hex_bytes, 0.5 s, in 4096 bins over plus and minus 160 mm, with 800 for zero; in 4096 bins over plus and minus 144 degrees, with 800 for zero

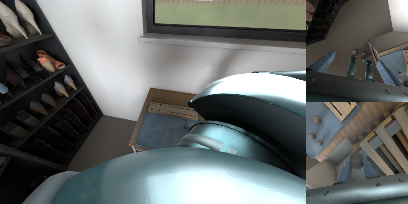R 461 464 377, 0 100 0, 67 1 74, 28. L -459 177 177, 0 100 0, 74 0 67, 110. Base. Head -42 47. Camera 673, 0 73 68, 100 0 0

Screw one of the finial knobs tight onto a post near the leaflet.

7FA7F8804804800B86FFF800800800800800800000800800800800800
